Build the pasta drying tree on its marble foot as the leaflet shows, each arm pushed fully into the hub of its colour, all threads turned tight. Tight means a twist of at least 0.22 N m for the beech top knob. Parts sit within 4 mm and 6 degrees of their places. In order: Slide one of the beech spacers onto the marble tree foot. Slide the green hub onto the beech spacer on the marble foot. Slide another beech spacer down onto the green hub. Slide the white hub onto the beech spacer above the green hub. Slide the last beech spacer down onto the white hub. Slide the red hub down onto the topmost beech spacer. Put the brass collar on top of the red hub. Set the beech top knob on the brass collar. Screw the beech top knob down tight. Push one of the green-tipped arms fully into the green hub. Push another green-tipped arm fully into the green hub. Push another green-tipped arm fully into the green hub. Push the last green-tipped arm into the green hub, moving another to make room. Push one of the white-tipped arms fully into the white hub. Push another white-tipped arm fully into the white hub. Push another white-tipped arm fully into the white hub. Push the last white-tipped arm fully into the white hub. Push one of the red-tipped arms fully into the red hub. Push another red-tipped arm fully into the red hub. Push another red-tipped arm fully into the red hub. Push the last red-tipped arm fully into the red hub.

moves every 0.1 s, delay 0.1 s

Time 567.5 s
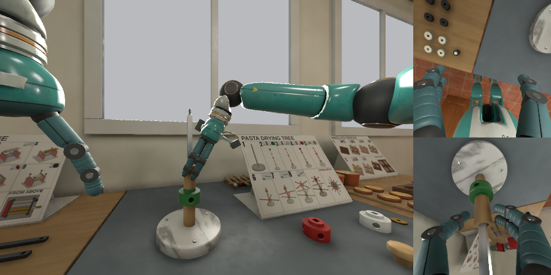C500 R490522346454589499498498400043t500469645i512528646m488531647e585484319 L446515288500600500586500551126t500575645i512426647m488426647e397463232 E469500

hold
hold
hold
R508495500t500491500i500508500m500508500
R517488501t500483500i500517500m500517500
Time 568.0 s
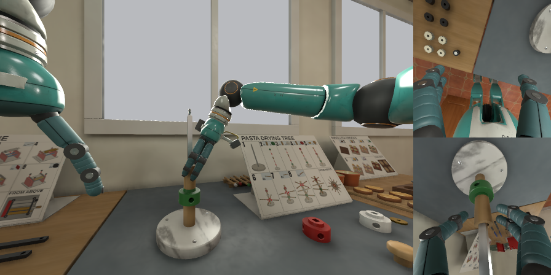C500 R491521346454589499498498400050t500466645i512533646m488533647e585484319 L446515288500600500586500551126t500575645i512426647m488426647e397463232 E469500

R526482501t500482500i500518500m500517500
R534480501i500512500
R545485503497499498500
R554494505494498497500
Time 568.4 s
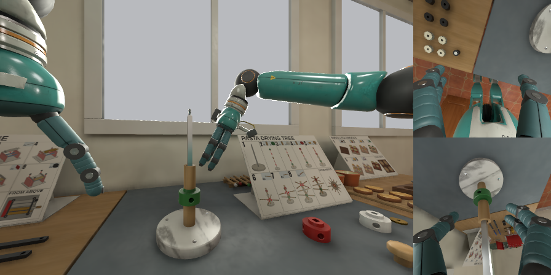C500 R504514347454589499498498400086t500448645i512551647m488550647e594480316 L446515288501600500586500551126t500575645i512426647m488426647e397463232 E469500

R559503506492497497500m500501500
R559510506492497497500
R559514506492498498500
R559515506493498498500
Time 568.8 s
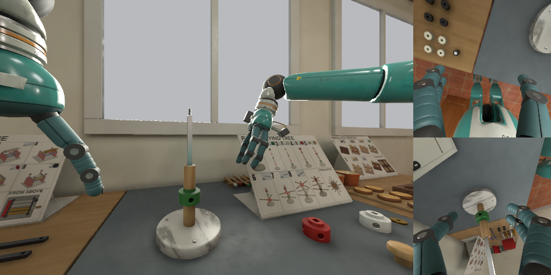C500 R529516349458590487501486401087t500447645i512552647m488551647e607476308 L446516288501600500586500551126t500575645i512426647m488426647e397463232 E469500

R559516505495498498500
R558516504496498498500
R559516504497499499500
R559515504
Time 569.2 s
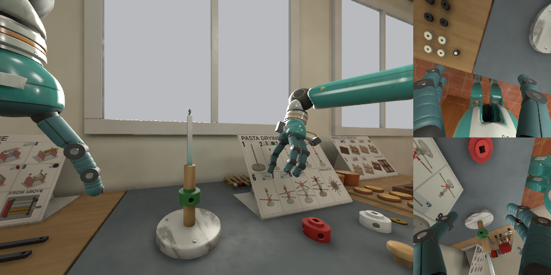C500 R556522350460589479504479402087t500447645i512552647m488551647e617473300 L446515288501600500586500551126t500575645i512426647m488426647e397463232 E469500

R559514503
R559514502501500500500
R560514501502500501500
R560513501504500502500
